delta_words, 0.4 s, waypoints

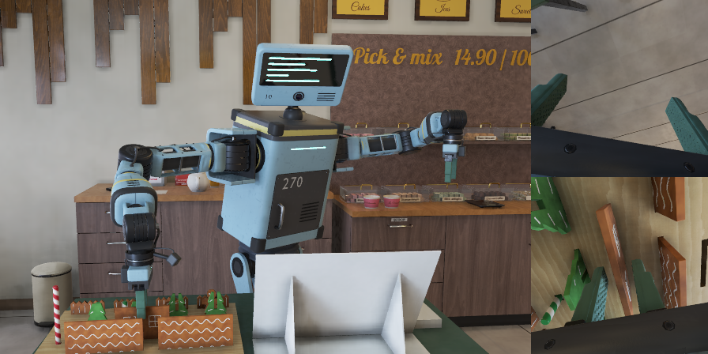R -301 472 1168, 1 100 0, 13 0 -99, 28. L 668 216 1781, -1 100 0, 48 0 88, 110. Base. Camera 1367, 0 12 99, 100 0 0

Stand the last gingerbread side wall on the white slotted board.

R down 2 tipaway 0 close 21 L right 0 B500500500
